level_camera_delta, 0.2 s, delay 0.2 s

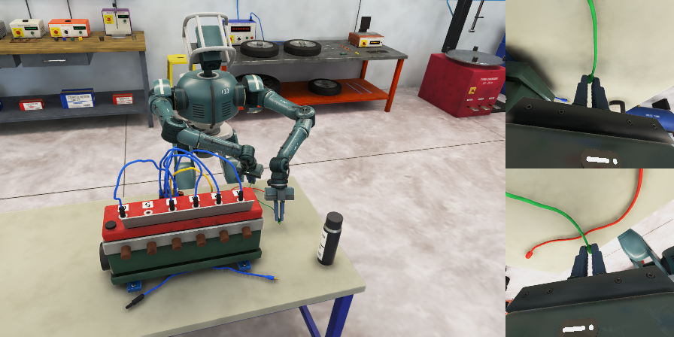R 38 909 1301, 14 90 40, -94 0 33, 9. L 146 907 1049, 5 87 -49, 99 0 10, 9. Base. Camera 954, 3 54 84, 100 -5 0

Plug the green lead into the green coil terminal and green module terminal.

R480474496478492507491 L480462519522471505492 B500500500
